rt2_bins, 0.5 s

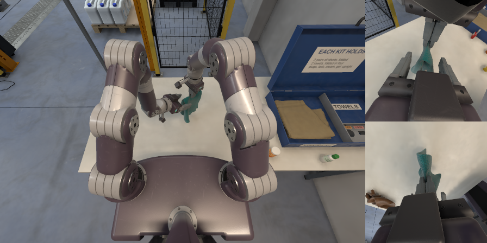R 513 -54 1022, 4 1 -100, -76 -65 -4, 6. L 475 -7 1015, 55 -65 -53, -77 -64 -1, 72. Base. Head 0 62. Camera 8 0 1662, 47 0 -88, 0 -100 0

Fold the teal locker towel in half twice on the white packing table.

0 128 128 128 128 128 128 240 137 117 118 128 128 128 59 128 128 128 128 128
